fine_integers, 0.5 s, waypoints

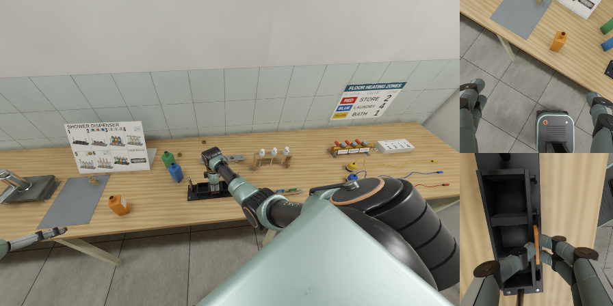R 544 -255 899, -5 3 -100, -88 48 6, 0, tips 0 -8 145, 12 9 147, -12 9 146. L 501 302 1207, 42 -6 -91, -2 -100 5, 126, tips 0 75 145, 12 -74 147, -12 -74 147. Base. Head -35 47. Camera 119 -45 1677, 55 -39 -73, -58 -82 0
54438,-25470,89934,15892,-26746,-900,0,0,-775,14516,1152,898,14650,-1152,890,14648,50057,30175,120659,30134,-62,6622,12610,0,7514,14545,1152,-7407,14654,-1151,-7407,14654,0,0,0,-6156,8219

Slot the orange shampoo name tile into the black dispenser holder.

54366,-25451,88016,15901,-26759,-787,0,0,784,13714,1151,-338,14105,-1152,-348,14102,50109,30189,120630,30143,-66,6622,12610,0,7516,14543,1151,-7410,14652,-1152,-7410,14652,-8,3,0,-6125,8199
